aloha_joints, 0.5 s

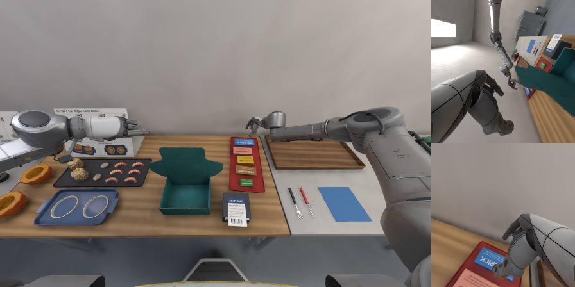R joints 73 47 -107 73 37 -12 104, 814 -203 1029, 6 38 -92, 100 -3 5, 40, tips 12 12 134, 16 90 135, 6 47 81, -11 43 71. L joints 11 88 -24 116 -35 29 66, 538 294 1260, 64 -26 -72, 5 95 -30, 41, tips 12 -12 134, 16 -90 136, 6 -47 80, -11 -44 72. Torso joints 924. Base. Head 0 46. Camera 137 1 1624, 69 0 -72, 0 -100 0
[0.194, 1.543, -0.414, 2.021, -0.604, 0.507, 1.159, 0.39, 0.012, -0.012, 0.134, 0.016, -0.090, 0.136, 0.006, -0.047, 0.080, -0.011, -0.044, 0.072, 1.283, 0.825, -1.871, 1.273, 0.637, -0.206, 1.809, 0.39, 0.012, 0.012, 0.134, 0.016, 0.090, 0.135, 0.006, 0.047, 0.081, -0.011, 0.043, 0.071, 0.924, 0.000, 0.000, 0.000, -0.002, 0.799]

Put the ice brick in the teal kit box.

[0.192, 1.542, -0.411, 2.023, -0.603, 0.507, 1.157, 0.40, 0.012, -0.011, 0.134, 0.016, -0.090, 0.135, 0.006, -0.047, 0.080, -0.011, -0.044, 0.072, 1.214, 0.642, -1.934, 1.000, 0.789, -0.127, 1.796, 0.39, 0.012, 0.011, 0.134, 0.016, 0.090, 0.135, 0.006, 0.047, 0.081, -0.011, 0.043, 0.072, 0.924, 0.000, 0.000, 0.000, -0.003, 0.798]
